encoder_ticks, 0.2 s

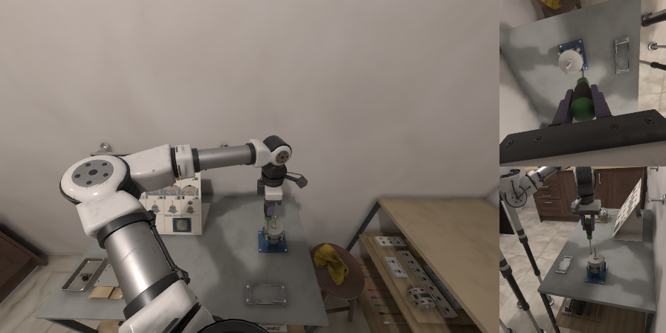R joints -37 110 84 120 70 85 -158, 608 -174 262, 0 0 -100, -97 24 0, 29. Torso joints 660. Base. Camera 255 -20 707, 79 -19 -58, -23 -97 0
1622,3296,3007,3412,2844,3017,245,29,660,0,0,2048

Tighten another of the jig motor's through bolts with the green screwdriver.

1625,3253,2988,3411,2869,3051,582,0,660,0,0,2048
